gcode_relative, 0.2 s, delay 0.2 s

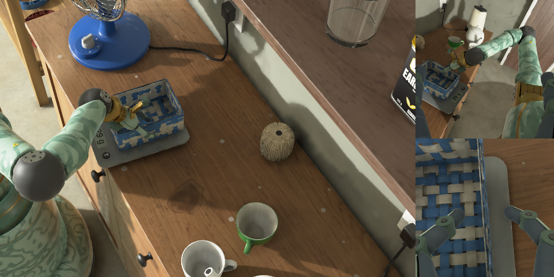R 395 -264 877, 64 -9 -77, -14 -99 0, 30, tips 0 -21 96, 0 20 97. L 235 53 1193, 18 -97 -15, -94 -21 26, 83, tips 0 50 96, 0 -49 97. Camera 70 -1028 2046, 30 48 -83, 87 -50 2

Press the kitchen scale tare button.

T1 G91 G1 X-5.0 Y-0.7 Z31.9 A0.0 B-0.3 C6.6 S16.3
T1 M100 (thumb) 0.0 2.5 0.0
T1 M100 (index) 0.0 -3.0 0.0
